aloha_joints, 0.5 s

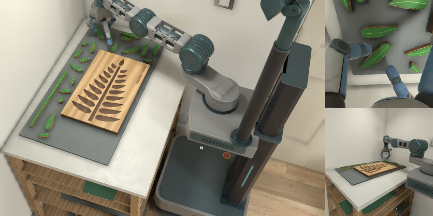R joints 26 -10 80 10 39 89 -96, 714 -268 71, 2 -2 -100, 76 65 0, 43, tips 0 -30 158, 124 0 138, 0 32 158, -124 0 138. Torso joints 594. Base. Camera 91 1109 1491, 11 -58 -81, -95 -29 8
[0.448, -0.171, 1.396, 0.172, 0.683, 1.551, -1.672, 0.27, 0.000, -0.030, 0.158, 0.124, 0.000, 0.138, 0.000, 0.032, 0.158, -0.124, 0.000, 0.138, 0.594, 0.000, 0.000, 0.000]

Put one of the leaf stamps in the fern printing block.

[0.426, -0.154, 1.420, 0.156, 0.626, 1.522, -1.630, 0.22, 0.000, -0.027, 0.158, 0.123, 0.000, 0.138, 0.000, 0.027, 0.158, -0.123, 0.000, 0.138, 0.594, 0.000, 0.000, 0.000]
